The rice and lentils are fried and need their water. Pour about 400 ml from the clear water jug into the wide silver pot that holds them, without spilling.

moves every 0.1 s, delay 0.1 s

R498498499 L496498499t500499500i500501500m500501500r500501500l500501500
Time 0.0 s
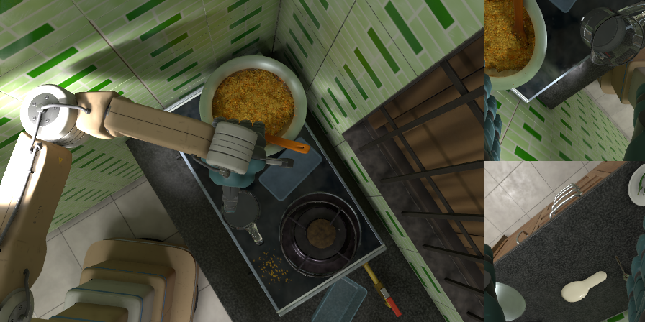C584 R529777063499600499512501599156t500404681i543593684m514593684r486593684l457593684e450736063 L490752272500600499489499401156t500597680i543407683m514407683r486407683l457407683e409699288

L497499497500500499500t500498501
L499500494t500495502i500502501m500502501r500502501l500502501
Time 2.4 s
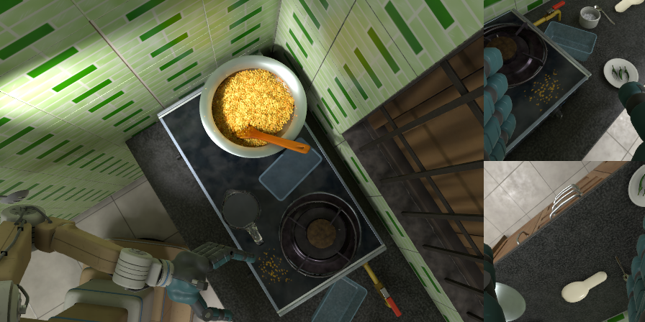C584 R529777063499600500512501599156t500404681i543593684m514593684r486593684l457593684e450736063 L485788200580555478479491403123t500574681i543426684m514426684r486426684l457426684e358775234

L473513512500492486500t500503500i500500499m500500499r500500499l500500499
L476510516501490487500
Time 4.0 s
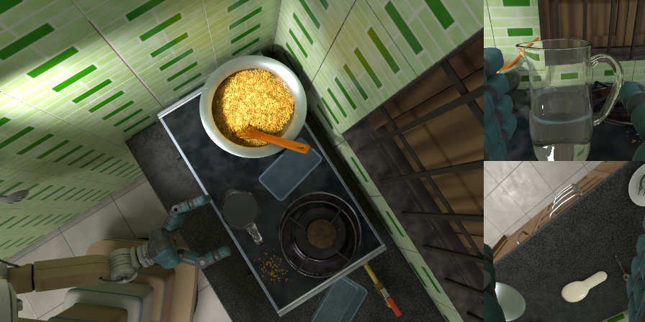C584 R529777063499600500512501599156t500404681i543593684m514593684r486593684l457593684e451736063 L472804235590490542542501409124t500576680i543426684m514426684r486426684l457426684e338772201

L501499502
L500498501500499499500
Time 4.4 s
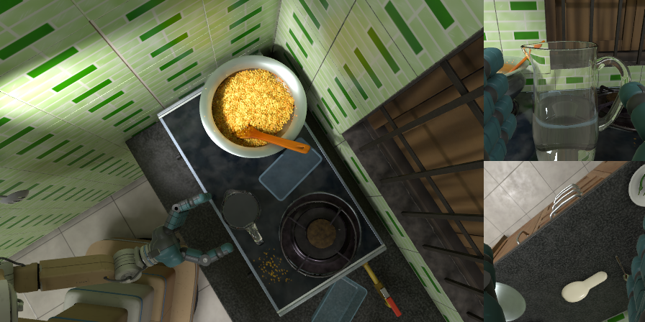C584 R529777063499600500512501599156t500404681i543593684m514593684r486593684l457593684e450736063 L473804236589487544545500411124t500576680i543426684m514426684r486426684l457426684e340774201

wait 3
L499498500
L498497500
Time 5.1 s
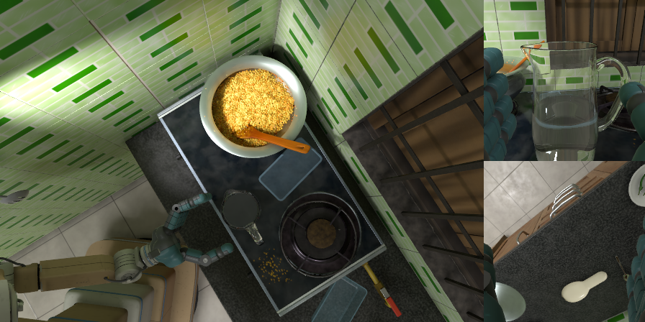C584 R529777063499600500512501599156t500404681i543593684m514593684r486593684l457593684e451736063 L473804236589487545545500411124t500576680i543426684m514426684r486426684l457426684e340774201

L500499500
L501501501
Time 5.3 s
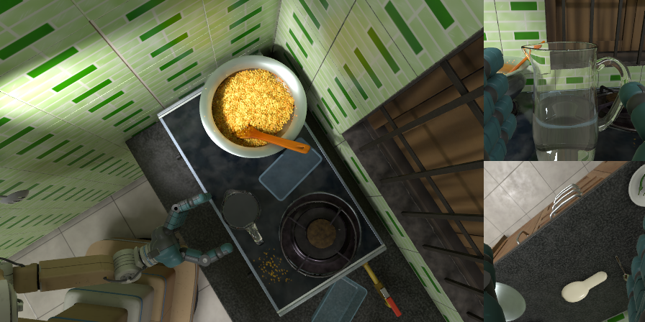C584 R529777063499600500512501599156t500404681i543593684m514593684r486593684l457593684e451736063 L472804236589488545545500411124t500576680i543426684m514426684r486426684l457426684e340774201

L503503502
L507507504500499500500
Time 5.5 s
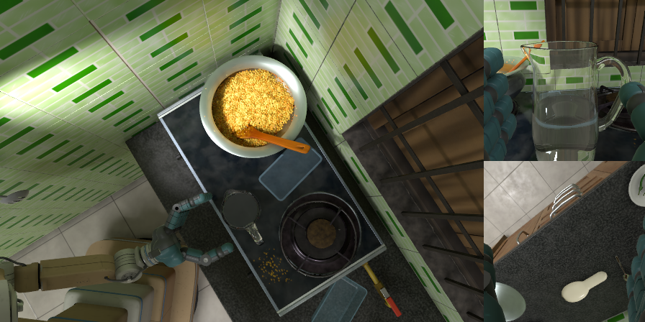C584 R529777063499600500512501599156t500404681i543593684m514593684r486593684l457593684e451736063 L473804236589488544545500411124t500576680i543426684m514426684r486426684l457426684e341774201

L511509507500498500500
L515509509500498500500
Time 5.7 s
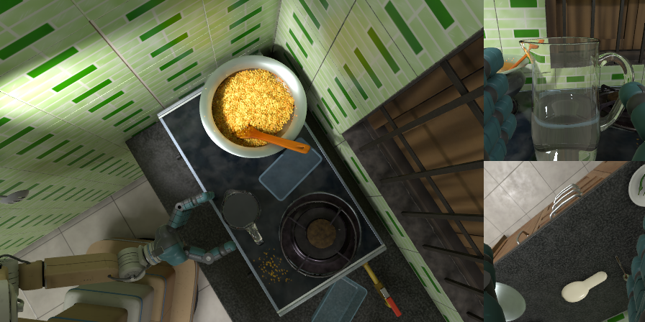C584 R529777063499600500512501599156t500404681i543593684m514593684r486593684l457593684e451736063 L475807237588487545546500411124t500576680i543426684m514426684r486426684l457426684e343775203

L518508510500497500500
L519505511
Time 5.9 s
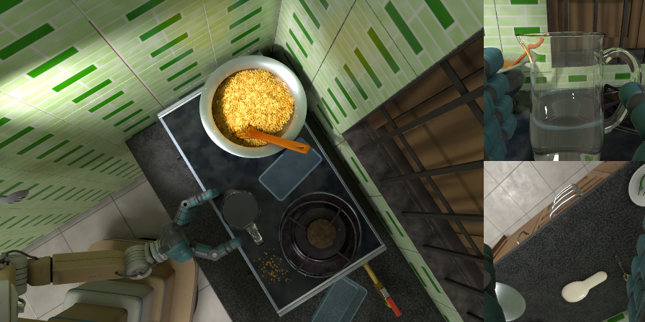C584 R529777063499600500512501599156t500404681i543593684m514593684r486593684l457593684e451736063 L478808239588487546546500411124t500576680i543426684m514426684r486426684l457426684e347777205

L520501511499498501500
L518498510
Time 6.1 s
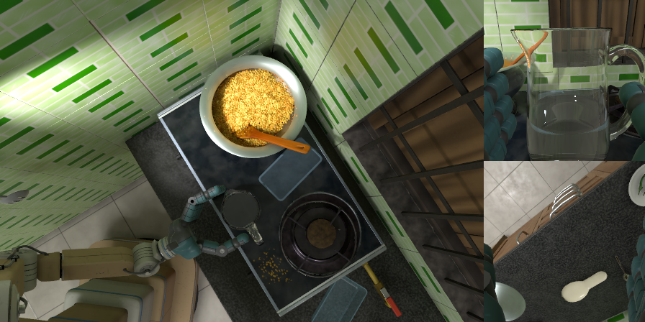C584 R529777063499600500512501599156t500404681i543593684m514593684r486593684l457593684e450736063 L484810242587487548548500412124t500576680i543426684m514426684r486426684l457426684e352779208

L515497508500499500500t500499500i500502500m500502500r500502500l500502500
L511497506500499500500t500497500i500501500m500501500r500501500l500501500
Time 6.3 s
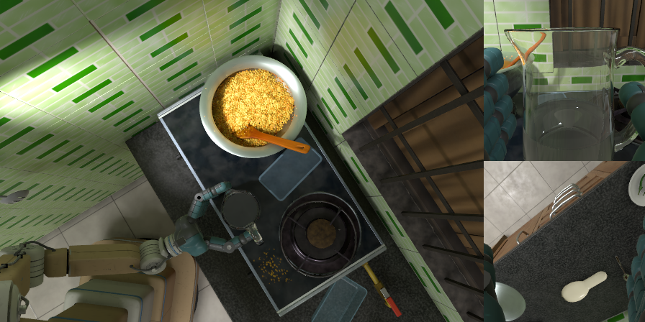C584 R529777063499600500512501599156t500404681i543593684m514593684r486593684l457593684e450736063 L488810244587488549549500413124t500576680i543426684m514426684r486426684l457426684e356780211

L509497505t500498500i500502500m500502500r500502500l500502500
L506498503t500497500
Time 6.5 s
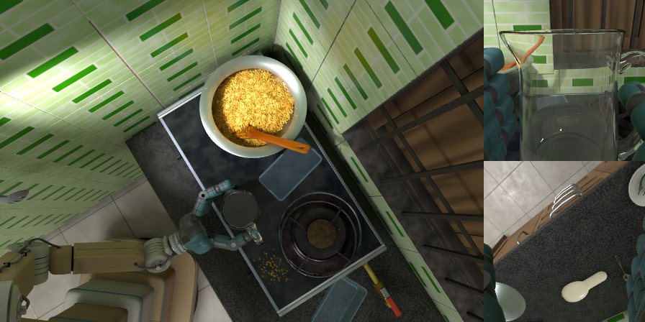C584 R529777063499600500512501599156t500404681i543593684m514593684r486593684l457593684e450736063 L490810246586488549549500413122t500575680i543427684m514427684r486427684l457427684e358780213

L502498501t500490502i500505501m500505501r500505501l500505501
L500498500t500499500i500501500m500501500r500501500l500501500
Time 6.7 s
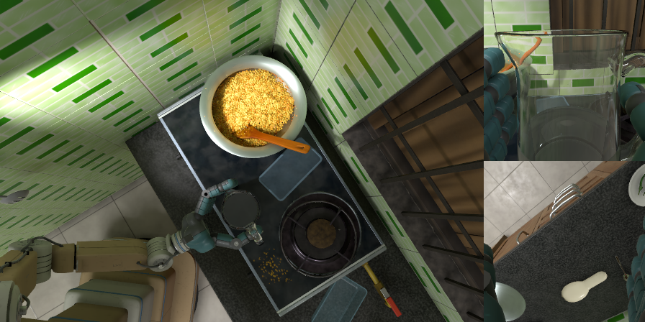C584 R529777063499600500512501599156t500404681i543593684m514593684r486593684l457593684e450736063 L492810246586488549550500413120t500574680i543428684m514428684r486428684l457428684e360781214

Lt500493501i500503500m500503500r500503500l500503500
Lt500501499i500501499m500501499r500501499l500501499
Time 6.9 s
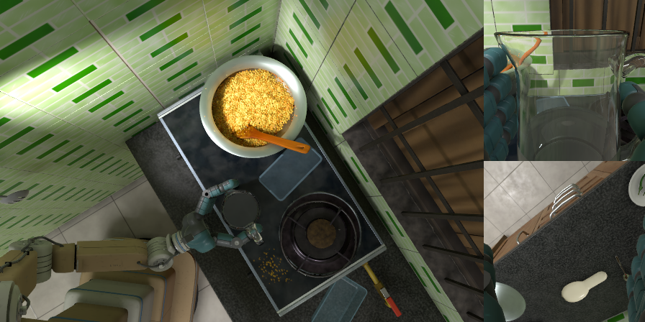C584 R529777063499600499512501599156t500404681i543593684m514593684r486593684l457593684e450736063 L492810246586488549550500413115t500571681i543430684m514430684r486430684l457430684e360781214

Lt500497500i500501500m500501500r500501500l500501500
Lt500489500i500504500m500504500r500504500l500504500
Lt500497500i500505500m500505500r500505500l500505500
Lt500501500
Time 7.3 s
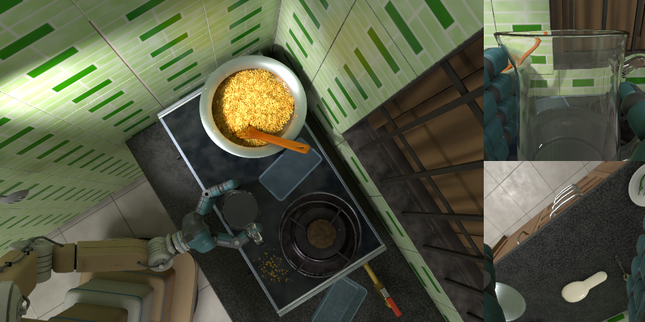C584 R529777063499600500512501599156t500404681i543593684m514593684r486593684l457593684e450736063 L492810246586488549550500413112t500569681i543431684m514431684r486431684l457431684e360781214

Li500505500m500505500r500505500l500505500
Li500505500m500505500r500505500l500505500
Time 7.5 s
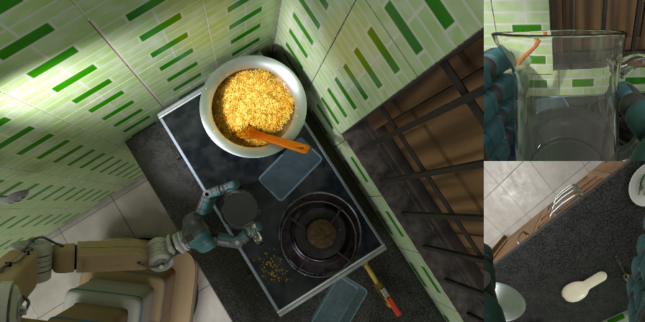C584 R529777063499600500512501599156t500404681i543593684m514593684r486593684l457593684e450736063 L492810246586488549550500413105t500565681i543434684m514434684r486434684l457434684e360781214

Li500505500m500505500r500505500l500505500
Li500505500m500505500r500505500l500505500
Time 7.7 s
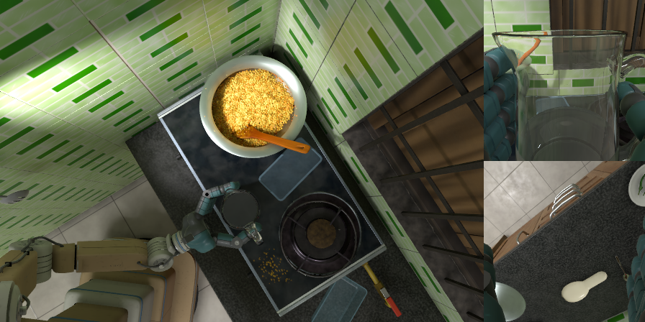C584 R529777063499600500512501599156t500404681i543593684m514593684r486593684l457593684e450736063 L492810246586488549550500413104t500567681i543438684m514438684r486438684l457438684e360781214

Lt500502499i500505500m500505500r500505500l500505500
Li500499500m500505500r500505500l500501500
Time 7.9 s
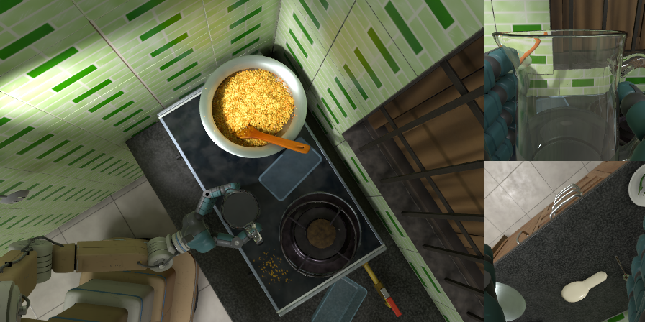C584 R529777063499600499512501599156t500404681i543593684m514593684r486593684l457593684e450736063 L492810246586488549550500413102t500568681i543440683m514440683r486440683l457440683e360781214

Li500499500m500505500r500505500l500499500
Lm500505500r500505500
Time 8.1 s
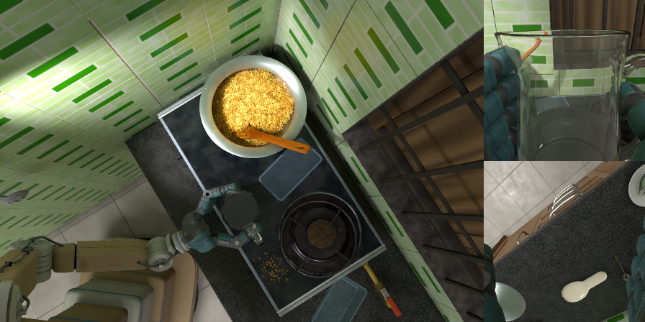C584 R529777063499600499512501599156t500404681i543593684m514593684r486593684l457593684e450736063 L492810247586488549550500413101t500569681i543442683m514442683r486442683l457442683e360781214

Li500498500
hold
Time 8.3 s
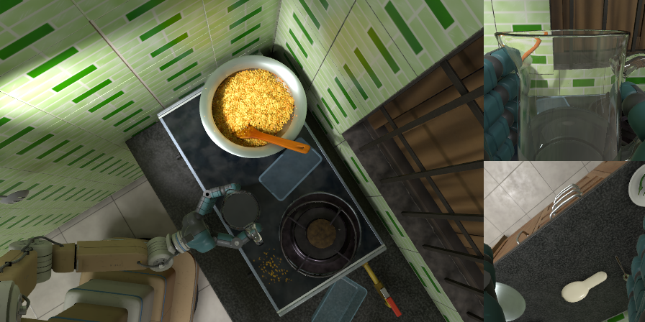C584 R529777063499600499512501599156t500404681i543593684m514593684r486593684l457593684e450736063 L492810247586488549550500413101t500569680i543442684m514442684r486442684l457442684e360781214

hold
hold
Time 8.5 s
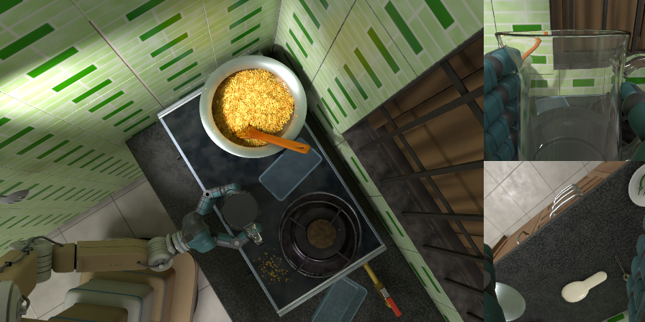C584 R529777063499600499512501599156t500404681i543593684m514593684r486593684l457593684e450736063 L492810247586488549550500413101t500570680i543443684m514443684r486443684l457443684e360781214

hold
Lt500492501i500503500m500503500r500503500l500503500
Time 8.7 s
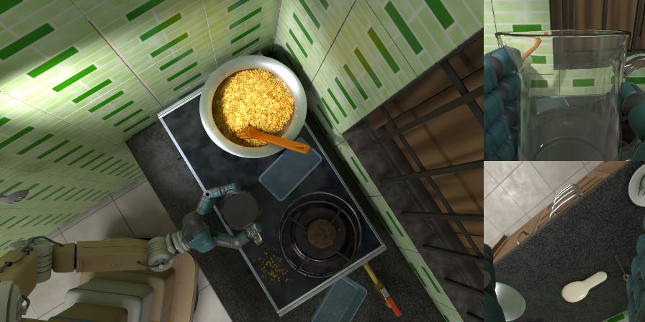C584 R529777063499600499512501599156t500404681i543593684m514593684r486593684l457593684e450736063 L492810247586488549550500413101t500570680i543443684m514443684r486443684l457443684e360781214

Lt500482501i500507500m500507500r500507500l500507500
Lt500473500i500511500m500511500r500511500l500511500
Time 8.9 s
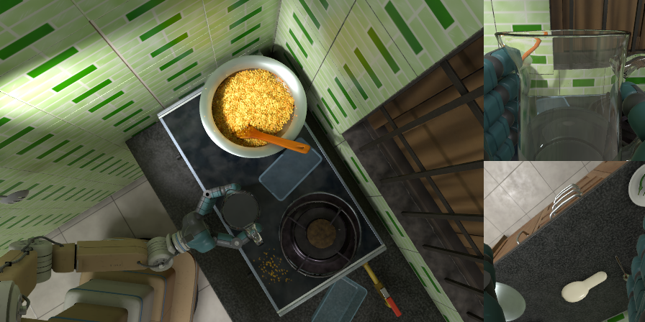C584 R529777063499600499512501599156t500404681i543593684m514593684r486593684l457593684e450736063 L492810247586488549550500413100t500569680i543443684m514443684r486443684l457443684e360781214

Lt500475499
Lt500474498i500513499m500512499r500512499l500513499
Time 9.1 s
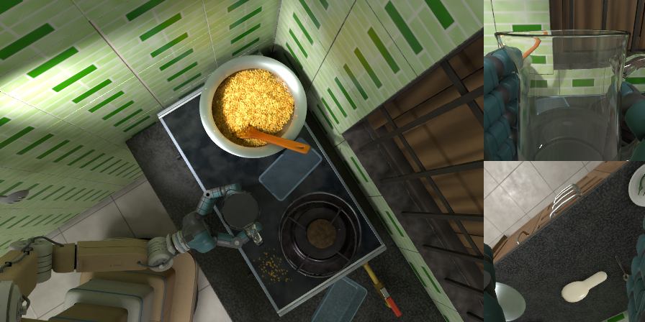C584 R529777063499600499512501599156t500404681i543593684m514593684r486593684l457593684e450736063 L492810246586488549550500413096t500565681i543444684m514444684r486444684l457444684e360781214

Li500514499r500513499l500514499
hold
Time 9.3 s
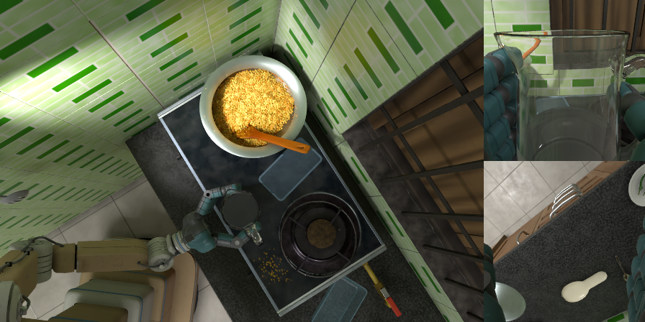C584 R529777063499600500512501599156t500404681i543593684m514593684r486593684l457593684e450736063 L492810246586488549550500413094t500564680i543444684m514444684r486444684l457444684e360781214

hold
hold
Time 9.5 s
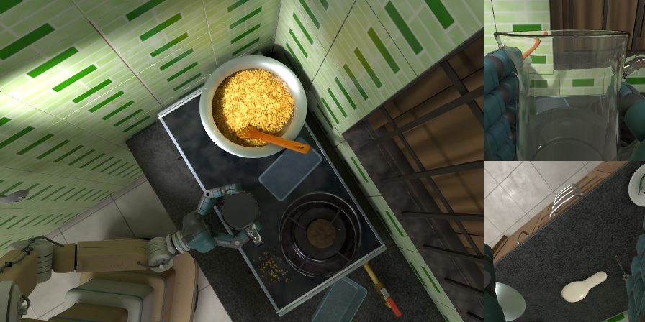C584 R529777063499600499512501599156t500404681i543593684m514593684r486593684l457593684e450736063 L492810246586488549550500413094t500564680i543444684m514444684r486444684l457444684e360781214

hold
hold
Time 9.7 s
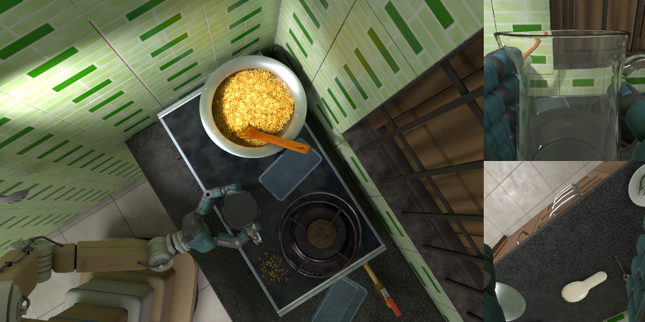C584 R529777063499600499512501599156t500404681i543593684m514593684r486593684l457593684e450736063 L492810247586488549550500413094t500564680i543444684m514444684r486444684l457444684e360781214

L498498499
hold
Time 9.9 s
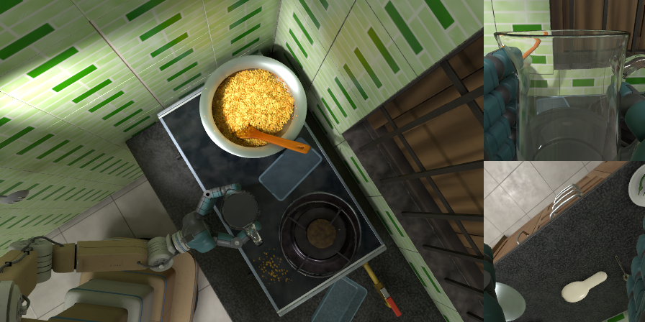C584 R529777063499600499512501599156t500404681i543593684m514593684r486593684l457593684e450736063 L492810247586488549550500413094t500564680i543444684m514444684r486444684l457444684e360781214

hold
L499496498
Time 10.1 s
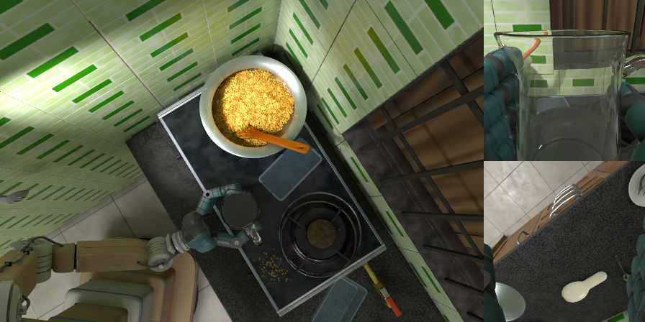C584 R529777063499600499512501599156t500404681i543593684m514593684r486593684l457593684e450736063 L492810247586488549550500413094t500564680i543444684m514444684r486444684l457444684e360781214

L499493499
L499488499499500499500
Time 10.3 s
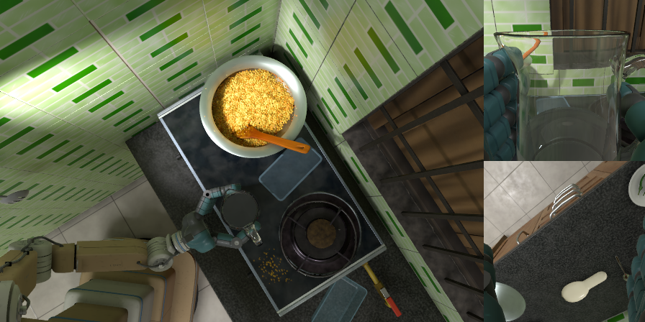C584 R529777063499600499512501599156t500404681i543593684m514593684r486593684l457593684e450736063 L492810246586488549550500413094t500564680i543444684m514444684r486444684l457444684e360781214

L500481500498500498500
L501474501497500496500
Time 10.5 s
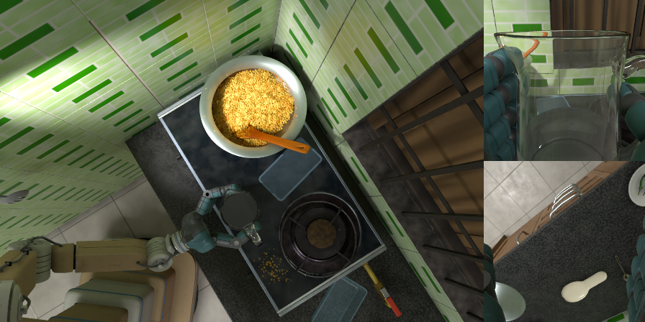C584 R529777063499600499512501599156t500404681i543593684m514593684r486593684l457593684e450736063 L492809247586489549550499413093t500564680i543444684m514444684r486444684l457444684e359781213

L501469502494500496500i500512499r500512499l500512499
L502469505492500495500
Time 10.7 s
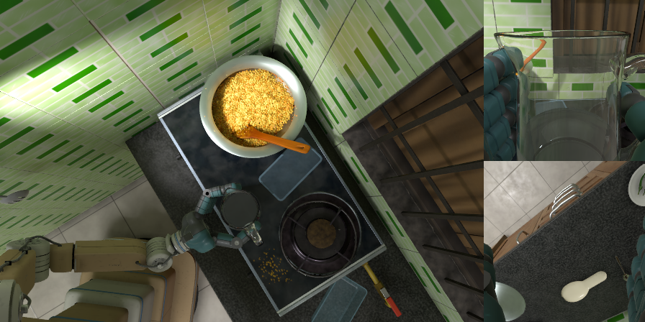C584 R529777063499600499512501599156t500404681i543593684m514593684r486593684l457593684e450736063 L492806247586488550550497413093t500564680i543444684m514444684r486444684l457444684e358780214

L505469507491501494500
L506472511489501494500
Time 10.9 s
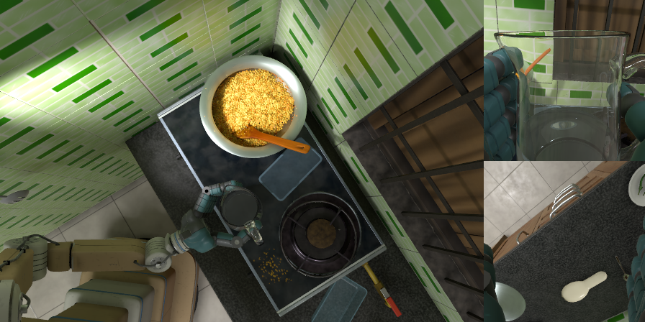C584 R529777063499600499512501599156t500404681i543593684m514593684r486593684l457593684e450736063 L493799248585488550549489414093t500564680i543444684m514444684r486444684l457444684e357780215

L507472513489500493500
L508474514489500493500
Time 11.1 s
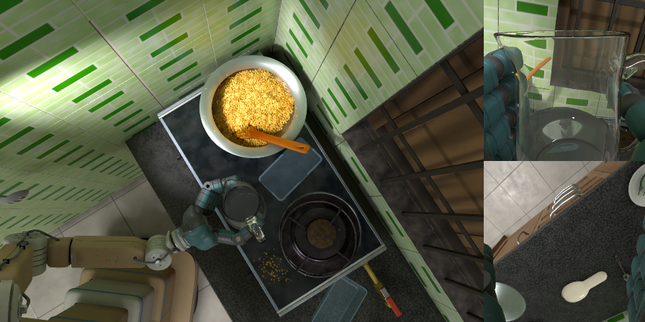C584 R529777063499600499512501599156t500404681i543593684m514593684r486593684l457593684e450736063 L494794251585488551548481414093t500563680i543444683m514444683r486444683l457444683e357779219

L509475516488500492500
L509478518488500492500
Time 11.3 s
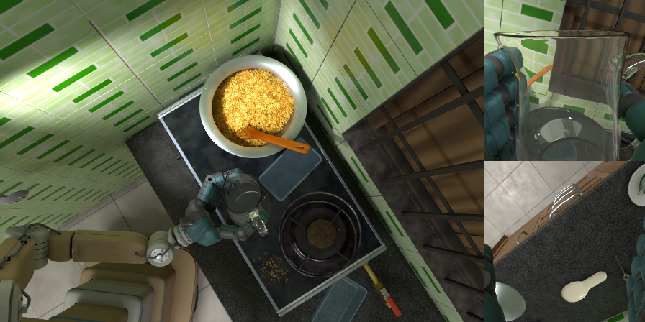C584 R529777063499600499512501599156t500404681i543593684m514593684r486593684l457593684e450736063 L496789255585488552547472416093t500563680i543444683m514444683r486444683l457444683e359779223

L509480519488500493500
L510482520488500493500
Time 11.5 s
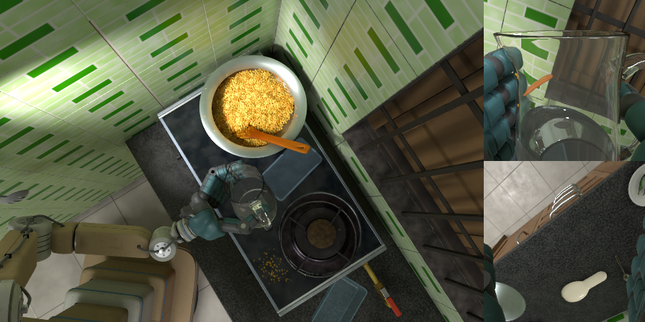C584 R529777063499600499512501599156t500404681i543593684m514593684r486593684l457593684e450736063 L499786259584487552545462419093t500563680i543444683m514444683r486444683l457444683e361778229

L511484521488500493500
L512486522488500493500
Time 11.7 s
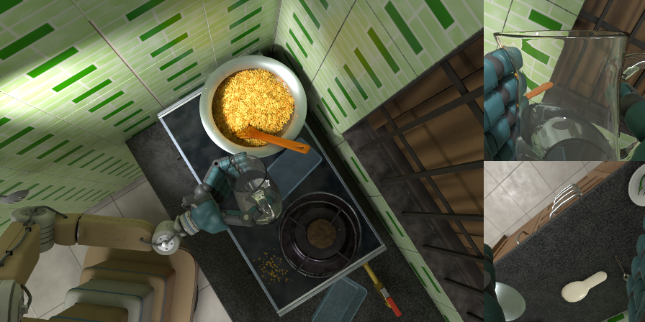C584 R529777063499600499512501599156t500404681i543593684m514593684r486593684l457593684e450736063 L501783264584487553542453422093t500563680i543443683m514444683r486444683l457443683e363776235

L511488523488500493500
L511490522488500494500
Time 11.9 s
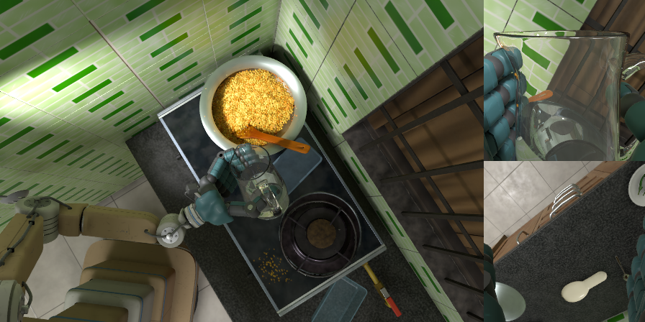C584 R529777063499600499512501599156t500404681i543593684m514593684r486593684l457593684e450736063 L503781268583488554540447425093t500563680i543443683m514443683r486443683l457443683e367774241

L510492521488500494500
L508493518490500495500
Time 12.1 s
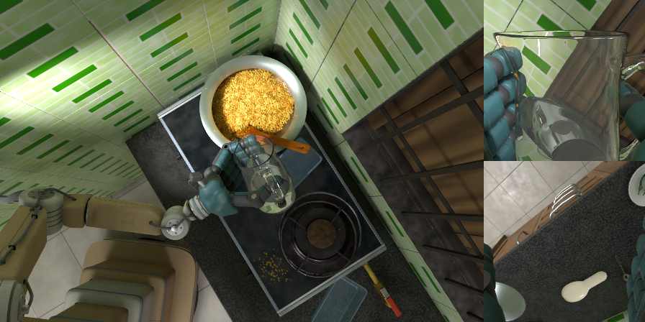C584 R529777063499600499512501599156t500404681i543593684m514593684r486593684l457593684e450736063 L507779275583488555537438431093t500562680i543443683m514443683r486443683l457443683e370772246

L507494515491500495500
L505495512492500496500
